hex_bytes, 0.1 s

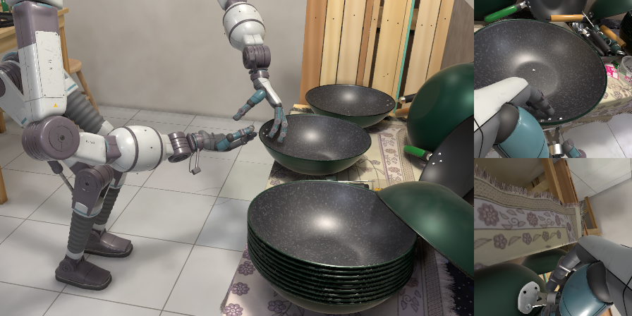R 53 720 1580, 89 -45 -5, 30 51 81, 20, tips 21 37 153, 30 77 155, 5 77 155. L 76 696 1585, -46 73 -51, -89 -35 30, 119, tips 20 14 152, 30 -118 154, 5 -151 151. Base. Camera 1347, 1 46 89, 100 -2 0

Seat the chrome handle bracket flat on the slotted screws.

7FD7EF7FD8077F386CF51800800800800800800800800800800800800800800800000800800800800800800800800800800800800
